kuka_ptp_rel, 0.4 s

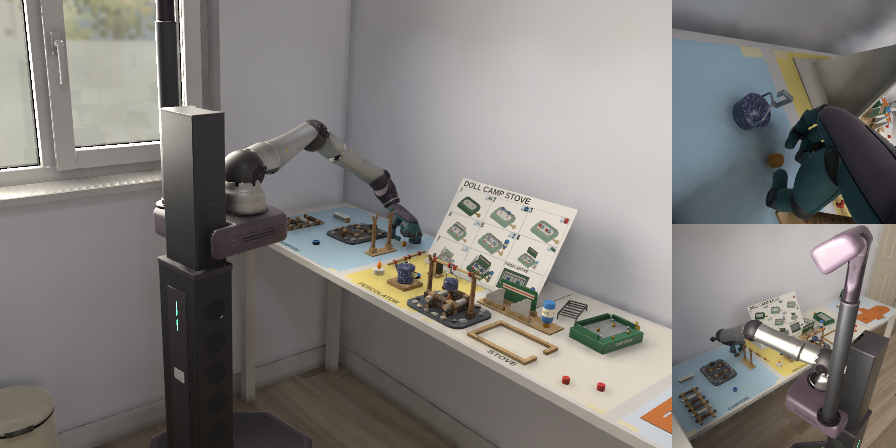R joints -13 82 -25 43 -16 60 80, 709 -76 15, -23 -9 -97, 37 -93 0, 15, tips 17 26 106, 17 68 107, 6 43 74, -10 40 66, -22 39 59. Torso joints 712. Base. Camera -1004 -1306 746, 71 64 -31, 68 -73 4

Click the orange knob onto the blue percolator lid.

PTP_REL {A1 0.10, A2 0.45, A3 0.00, A4 -0.40, A5 0.04, A6 -0.03, A7 0.09}
GRIP(14.8)
